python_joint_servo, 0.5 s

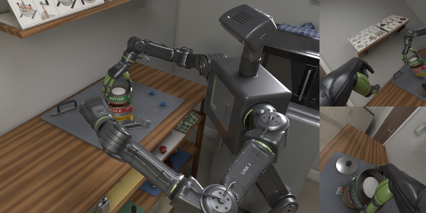R joints -4 68 22 114 81 -76 -6, 409 -403 170, 1 2 -100, 92 39 2, 96, tips 15 -18 119, 21 112 122, 4 111 124, -13 108 121, -28 102 103. L joints 78 39 -62 90 128 -39 -45, 542 10 343, 18 -68 -71, -19 68 -71, 23, tips 15 -20 125, 15 -74 125, 6 -43 74, -9 -40 66, -21 -39 60. Torso joints 442. Base. Camera 571 844 933, -23 -80 -56, -97 25 5
right.servo_j([-0.072, 1.191, 0.386, 1.994, 1.413, -1.332, -0.110])
right.gripper.move(0.096)
right.move_thumb(0.015, -0.018, 0.119)
right.move_index(0.021, 0.112, 0.122)
right.move_middle(0.004, 0.111, 0.124)
right.move_ring(-0.013, 0.108, 0.121)
right.move_little(-0.028, 0.102, 0.103)
left.servo_j([1.355, 0.688, -1.090, 1.567, 2.241, -0.683, -0.794])
left.gripper.move(0.023)
left.move_thumb(0.015, -0.020, 0.125)
left.move_index(0.015, -0.074, 0.125)
left.move_middle(0.006, -0.043, 0.074)
left.move_ring(-0.009, -0.040, 0.066)
left.move_little(-0.021, -0.039, 0.060)
torso.move(0.442)
base.move(0.000, 0.000, 0.000)

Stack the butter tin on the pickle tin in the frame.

right.servo_j([-0.094, 1.166, 0.379, 1.997, 1.386, -1.313, -0.123])
right.move_thumb(0.013, -0.009, 0.121)
right.move_index(0.020, 0.100, 0.125)
right.move_middle(0.005, 0.103, 0.125)
right.move_ring(-0.012, 0.104, 0.122)
right.move_little(-0.028, 0.103, 0.103)
left.move_index(0.015, -0.073, 0.125)
left.move_middle(0.006, -0.044, 0.073)
